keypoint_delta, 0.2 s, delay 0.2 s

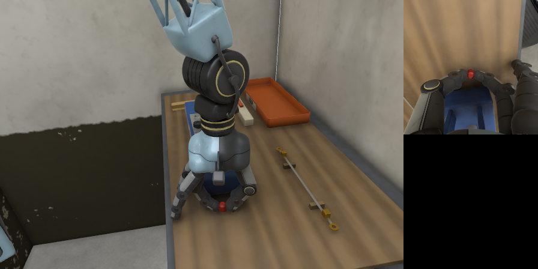R 12 419 434, 1 100 0, -99 1 11, 11, tips 0 -18 176, 30 94 177, 0 16 178, -30 94 177. Camera 455, -4 50 86, 100 7 0

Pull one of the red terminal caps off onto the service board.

R500500500505500500496500501t500499500i500500500m500501500r500500500
